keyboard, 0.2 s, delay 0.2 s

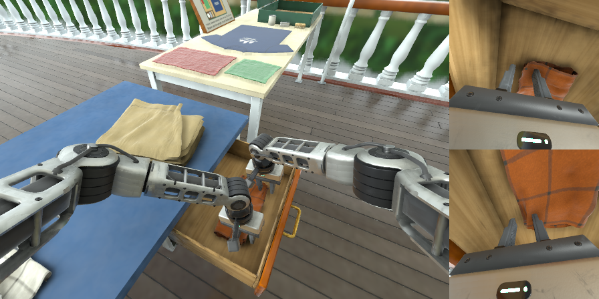R 150 588 388, 20 98 -3, -88 19 43, 33. L 62 588 221, 17 98 -9, -88 19 43, 36. Base. Head 2 45. Camera 1268, 0 71 71, 100 0 0

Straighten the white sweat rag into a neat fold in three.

R> a4 r29 w2 i1 j2 L> a5 r28 w2 i1 j2
